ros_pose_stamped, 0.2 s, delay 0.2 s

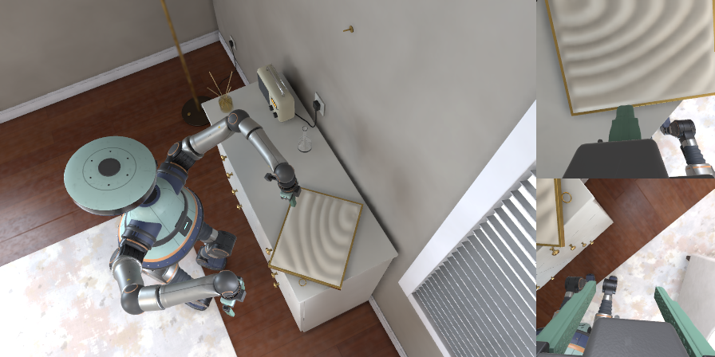R 484 -232 272, 0 0 -100, 0 -100 0, 80. L 531 207 171, 12 -1 -99, -4 -100 0, 0. Camera 785 -462 1710, -22 42 -88, 94 35 -7
right_pose: {position: {x: 0.4842, y: -0.2321, z: 0.2723}, orientation: {x: 1.000, y: 0.000, z: 0.000, w: 0.000}}
right_gripper: {position: 0.0800}
left_pose: {position: {x: 0.5311, y: 0.2066, z: 0.1711}, orientation: {x: 0.998, y: -0.019, z: 0.062, w: 0.002}}
left_gripper: {position: 0.0000}

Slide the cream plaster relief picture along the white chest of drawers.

right_pose: {position: {x: 0.4843, y: -0.2322, z: 0.2721}, orientation: {x: 1.000, y: 0.000, z: 0.000, w: 0.000}}
left_pose: {position: {x: 0.5568, y: 0.2021, z: 0.0737}, orientation: {x: 0.996, y: -0.027, z: 0.090, w: 0.006}}
left_gripper: {position: 0.0008}
